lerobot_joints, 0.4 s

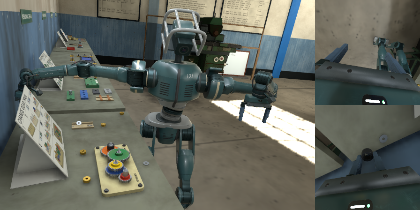R joints 91 109 -100 46 -88 74 -155, 90 -838 72, 2 -17 -99, 100 5 1, 33. L joints 148 95 -122 132 -75 112 -139, 272 372 208, -1 0 -100, 0 -100 0, 110. Torso joints 400. Base. Camera 1277 -156 607, -94 5 -34, 2 99 10
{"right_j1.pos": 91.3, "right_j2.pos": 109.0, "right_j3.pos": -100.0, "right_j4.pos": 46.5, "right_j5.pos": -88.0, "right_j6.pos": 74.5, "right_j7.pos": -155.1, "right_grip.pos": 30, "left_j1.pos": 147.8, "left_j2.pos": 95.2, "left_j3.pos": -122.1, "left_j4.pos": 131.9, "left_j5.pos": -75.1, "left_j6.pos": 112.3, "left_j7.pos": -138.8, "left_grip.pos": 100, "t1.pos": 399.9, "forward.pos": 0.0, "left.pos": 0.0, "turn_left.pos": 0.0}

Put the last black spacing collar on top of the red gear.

{"right_j1.pos": 86.0, "right_j2.pos": 122.7, "right_j3.pos": -87.8, "right_j4.pos": 77.6, "right_j5.pos": -94.2, "right_j6.pos": 82.0, "right_j7.pos": -135.7, "right_grip.pos": 19, "left_j1.pos": 148.1, "left_j2.pos": 95.2, "left_j3.pos": -122.2, "left_j4.pos": 131.9, "left_j5.pos": -75.0, "left_j6.pos": 112.4, "left_j7.pos": -138.8, "left_grip.pos": 100, "t1.pos": 399.5, "forward.pos": 0.1, "left.pos": 0.1, "turn_left.pos": 0.0}
